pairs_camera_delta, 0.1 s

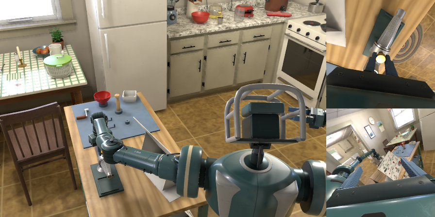R 522 18 1297, -91 -16 39, 42 -23 88, 110. L -309 223 1622, 0 84 55, -81 32 -49, 24. Base. Camera 1248, 0 -84 -54

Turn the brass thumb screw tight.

R: position x=+1 y=+0 z=+0 | L: position x=+4 y=-1 z=+0 rotation rx=+0.2 ry=+0.7 rz=-0.3 grip=-10 | base forward=+0 left=+0 turn_left=+0.0
